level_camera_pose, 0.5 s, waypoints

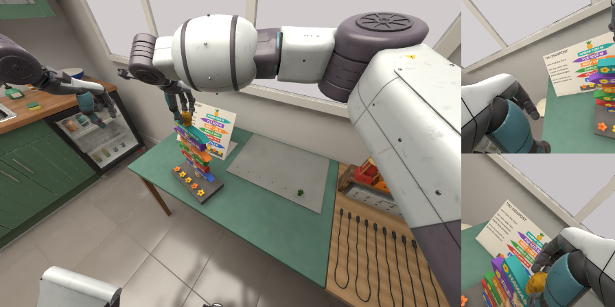R -185 331 536, 0 100 0, 26 0 97, 37, tips 21 30 153, 34 85 154, 9 89 155. L -456 314 489, 0 100 0, -4 0 -100, 26, tips 22 -26 153, 22 -90 155, 9 -55 93. Base. Head 12 46. Camera 752, 0 71 70, 100 0 0
R454583384500600500526500597037t500500500i500500500m500500500 L386578372500600500496500400026t500500500i500500500m500500500 B500500500 E500500

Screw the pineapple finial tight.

R455583383501600498438502579048t500495500i500506500m501503500 L386579372500600500495500400026 E496500
